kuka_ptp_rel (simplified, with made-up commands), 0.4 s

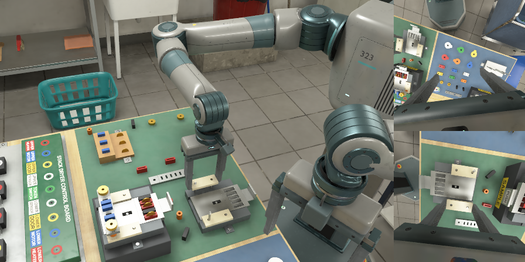R joints 78 50 -83 118 -99 91 4, 528 -252 68, 0 0 -100, 89 -45 0, 79. L joints 105 20 -89 76 102 -99 57, 682 93 294, 0 0 -100, 0 100 0, 128. Torso joints 736. Base. Camera 1069 154 845, -58 -48 -66, -67 74 5

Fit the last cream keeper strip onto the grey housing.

R: PTP_REL {A1 -0.80, A2 -0.11, A3 -0.33, A4 -0.26, A5 -0.91, A6 -0.62, A7 -0.11}
R: GRIP(69.3)
